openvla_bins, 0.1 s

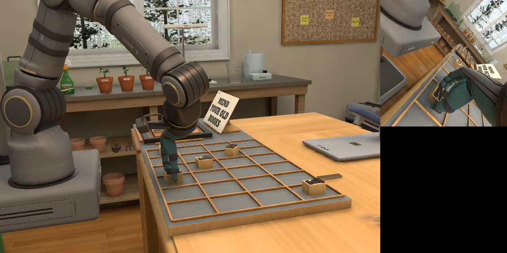R -38 92 721, 5 97 23, -25 -21 94, 41, tips 13 12 105, 18 67 106, 4 66 105. Base. Camera 297, -4 -97 -23

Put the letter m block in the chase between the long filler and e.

128 128 128 128 128 128 132 128 128 128 128 128 128 128 128 128 128 128 128
